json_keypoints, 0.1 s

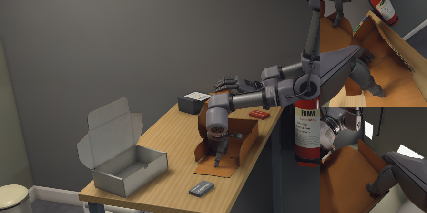R 414 -82 1037, 93 16 -34, 20 55 81, 54, tips 16 21 124, 25 96 124, 5 84 125, -14 81 122, -35 81 109. L 406 118 865, 19 -4 -98, 6 100 -3, 95, tips 12 9 123, 26 -103 124, 5 -99 125, -16 -100 122, -38 -96 106. Base. Camera 166 1709 1665, 26 -91 -34, -97 -23 -11
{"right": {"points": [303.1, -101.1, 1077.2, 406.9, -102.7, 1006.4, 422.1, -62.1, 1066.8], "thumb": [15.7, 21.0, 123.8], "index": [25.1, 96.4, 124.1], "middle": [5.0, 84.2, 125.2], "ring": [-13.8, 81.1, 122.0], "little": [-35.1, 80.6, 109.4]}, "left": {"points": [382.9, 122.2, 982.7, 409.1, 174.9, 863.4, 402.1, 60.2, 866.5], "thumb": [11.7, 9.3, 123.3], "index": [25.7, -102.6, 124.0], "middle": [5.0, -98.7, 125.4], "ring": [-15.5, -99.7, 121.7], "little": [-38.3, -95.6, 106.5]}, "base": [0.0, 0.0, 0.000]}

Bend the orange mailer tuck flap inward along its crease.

{"right": {"points": [298.3, -99.8, 1078.5, 400.5, -96.7, 1007.8, 415.1, -61.1, 1060.4], "thumb": [15.2, 9.7, 124.3], "index": [23.1, 80.4, 125.1], "middle": [5.0, 83.9, 125.1], "ring": [-13.8, 84.3, 122.0], "little": [-36.2, 84.8, 109.4]}, "left": {"points": [377.0, 121.3, 968.1, 402.3, 168.0, 849.4, 396.5, 68.2, 851.0], "thumb": [15.0, 4.7, 124.7], "index": [25.5, -98.2, 125.2], "middle": [5.0, -97.9, 125.4], "ring": [-15.8, -99.8, 121.7], "little": [-38.3, -96.9, 105.4]}, "base": [0.1, 0.0, 0.000]}
